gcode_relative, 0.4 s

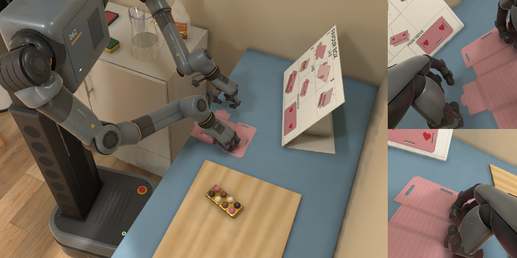R 531 115 -1, 5 25 -97, 95 -32 -4, 2, tips 18 33 107, 25 60 108, 6 44 75, -13 40 66. L 496 269 32, 3 0 -100, -100 2 -3, 17, tips 17 -23 108, 26 -70 109, 6 -44 75, -13 -40 67. Base. Camera 658 -809 1136, -17 63 -76, 96 26 0

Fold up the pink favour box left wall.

T1 G91 G1 X-0.1 Y0.0 Z-0.3 A0.0 B0.0 C0.0 S4.0
T1 M100 (thumb) -0.7 -1.1 0.9
T2 G91 G1 X0.2 Y1.3 Z-5.9 A0.0 B0.0 C0.0 S17.9
